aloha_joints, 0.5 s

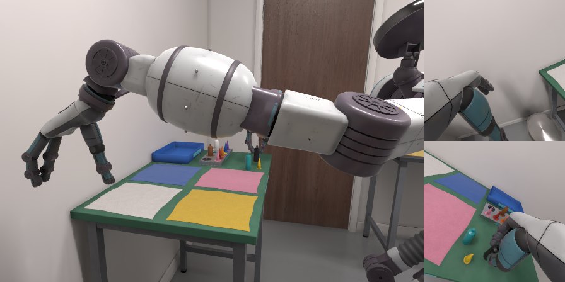R joints 84 62 -50 129 46 -90 65, 657 -267 82, -1 0 -100, 99 -16 -1, 18, tips 22 37 153, 30 76 155, 5 75 154. L joints 118 51 -64 52 -113 70 -170, 954 610 216, 0 0 -100, -98 -20 0, 119, tips 21 13 152, 30 -130 154, 6 -130 154. Torso joints 372. Base. Camera 535 1078 413, 25 -95 -21, -97 -25 0
[2.054, 0.889, -1.126, 0.914, -1.966, 1.216, -2.961, 1.00, 0.021, 0.013, 0.152, 0.030, -0.130, 0.154, 0.006, -0.130, 0.154, 1.462, 1.082, -0.871, 2.250, 0.811, -1.569, 1.127, 0.15, 0.022, 0.037, 0.153, 0.030, 0.076, 0.155, 0.005, 0.075, 0.154, 0.372, 0.000, 0.000, 0.000]

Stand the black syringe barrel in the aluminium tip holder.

[2.054, 0.889, -1.126, 0.914, -1.966, 1.216, -2.961, 1.00, 0.021, 0.013, 0.152, 0.030, -0.130, 0.154, 0.006, -0.130, 0.154, 1.533, 1.066, -0.822, 2.251, 0.893, -1.650, 1.102, 0.03, 0.022, 0.043, 0.152, 0.030, 0.070, 0.153, 0.005, 0.075, 0.154, 0.372, 0.000, 0.000, 0.000]
